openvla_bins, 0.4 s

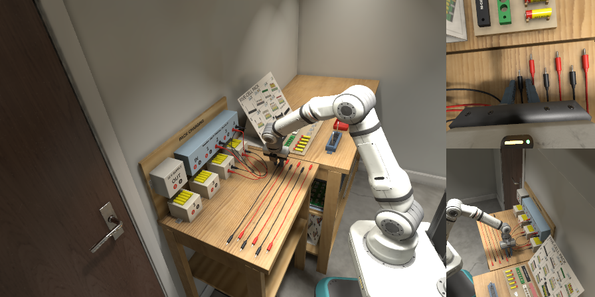R 265 70 1301, 28 60 75, 85 21 -49, 21. Base. Camera 821, -12 -83 -55

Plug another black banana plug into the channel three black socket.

128 129 129 128 128 128 0 128 128 128
